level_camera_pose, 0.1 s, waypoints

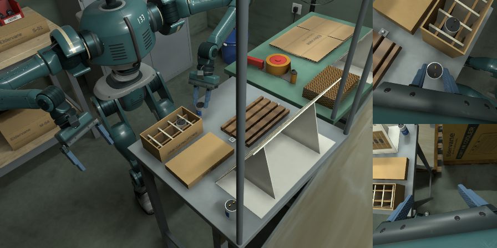R -356 709 649, 42 86 -28, -57 1 -82, 110. L -32 828 989, -22 90 -38, -87 0 49, 38. Base. Camera 890, -7 69 72, 99 11 0
R411677412542586472443501418110 L492707497478590462413500549038 B500500500

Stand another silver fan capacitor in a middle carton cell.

L492697497478589461413500550028 B500499499
